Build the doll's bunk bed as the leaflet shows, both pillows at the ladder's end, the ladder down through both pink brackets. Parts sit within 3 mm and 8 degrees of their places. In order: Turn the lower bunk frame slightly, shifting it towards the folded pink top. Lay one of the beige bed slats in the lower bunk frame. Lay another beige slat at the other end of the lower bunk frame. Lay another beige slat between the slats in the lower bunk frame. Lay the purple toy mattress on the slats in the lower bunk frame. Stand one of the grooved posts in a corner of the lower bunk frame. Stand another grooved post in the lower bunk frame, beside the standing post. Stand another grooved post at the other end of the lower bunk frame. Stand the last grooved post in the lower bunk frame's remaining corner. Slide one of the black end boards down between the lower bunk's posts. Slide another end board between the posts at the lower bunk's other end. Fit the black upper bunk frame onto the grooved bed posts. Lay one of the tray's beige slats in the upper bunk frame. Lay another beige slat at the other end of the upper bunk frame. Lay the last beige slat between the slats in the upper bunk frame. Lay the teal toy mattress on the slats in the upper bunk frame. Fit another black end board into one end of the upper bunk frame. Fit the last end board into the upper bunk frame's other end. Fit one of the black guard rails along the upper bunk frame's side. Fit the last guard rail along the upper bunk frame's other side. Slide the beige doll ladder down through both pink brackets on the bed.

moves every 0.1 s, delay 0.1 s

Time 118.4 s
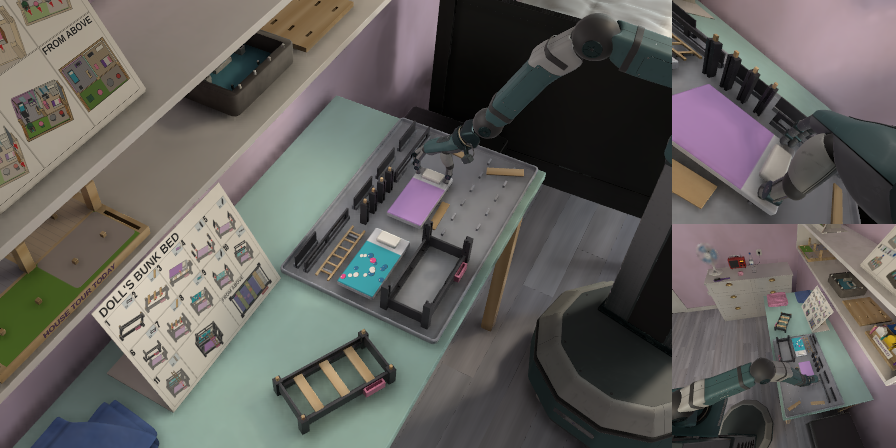C549 R562867614493599491414499551065t515507625i521584625m505592625e636741588

Rt500503500i500495500
Rt500504500i500495500
Ri500499500
Rt500499500
Rt500513499i500491499m499495500
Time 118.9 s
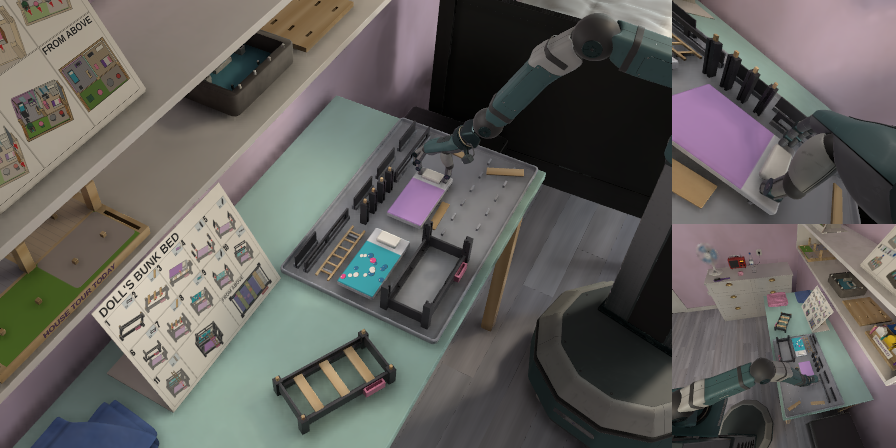C549 R562867614493599491414499551059t515511625i521579625m505592625e636741588

Rt501528495i500481496m500489499
Rt503539490i499474494m500485499
R501498499
R500492499t503540488i499469492m500492500
R499482499t504539488i499467491
